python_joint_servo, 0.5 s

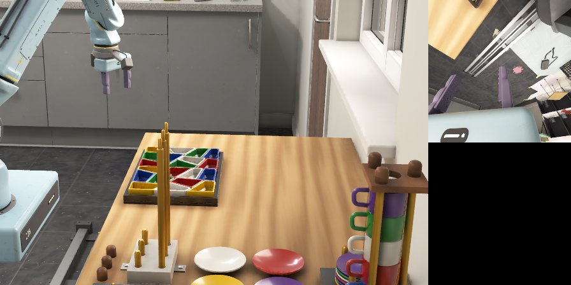R joints -42 34 36 101 -41 62 -77, 258 466 188, 0 1 -100, -53 -85 -1, 72. Torso joints 513. Base. Camera 632 -1364 678, -5 94 -33, 100 5 1
arm.servo_j([-0.728, 0.591, 0.635, 1.755, -0.720, 1.088, -1.340])
arm.gripper.move(0.072)
torso.move(0.513)
base.move(0.000, 0.000, 0.000)

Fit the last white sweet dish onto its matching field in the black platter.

arm.servo_j([-0.811, 0.563, 0.618, 1.795, -0.695, 1.058, -1.141])
